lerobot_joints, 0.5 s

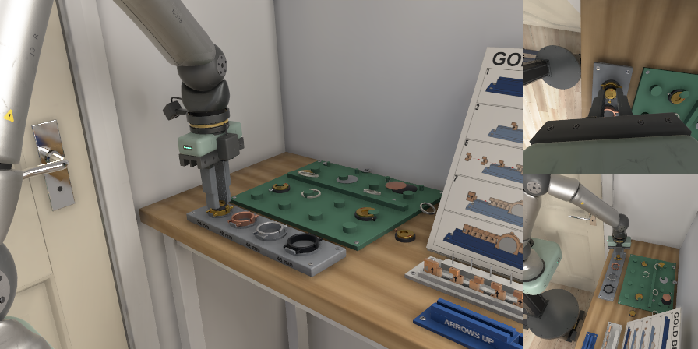R joints -19 24 3 110 -2 47 101, 482 175 35, 0 0 -100, 98 21 -1, 20. Torso joints 487. Camera -36 -548 404, 61 71 -35, 73 -67 -9
{"j1.pos": -19.0, "j2.pos": 24.3, "j3.pos": 3.2, "j4.pos": 109.5, "j5.pos": -2.0, "j6.pos": 46.6, "j7.pos": 101.0, "grip.pos": 18, "t1.pos": 486.6}

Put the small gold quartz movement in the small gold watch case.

{"j1.pos": -19.3, "j2.pos": 24.8, "j3.pos": 2.9, "j4.pos": 109.9, "j5.pos": -1.9, "j6.pos": 45.6, "j7.pos": 101.9, "grip.pos": 16, "t1.pos": 486.6}
